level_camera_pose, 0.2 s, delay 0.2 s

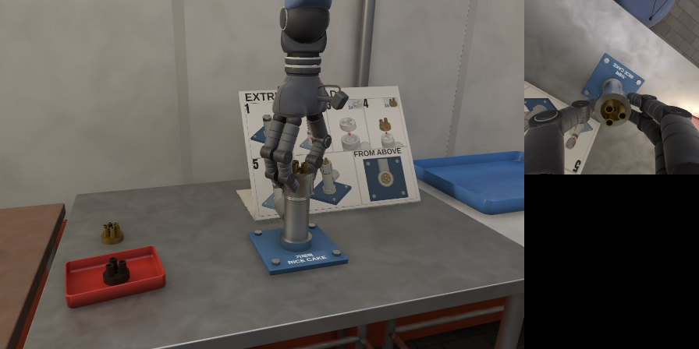R 68 247 717, 0 100 0, -70 0 -72, 45, tips 0 -34 176, 15 34 178, -15 34 178. Camera 401, 0 33 95, 100 -1 0
R517562429500600500430500428045t500500500i500500500m500500500

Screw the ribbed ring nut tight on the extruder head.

R517562429500600500400500497031t500530489i500478494m500477493
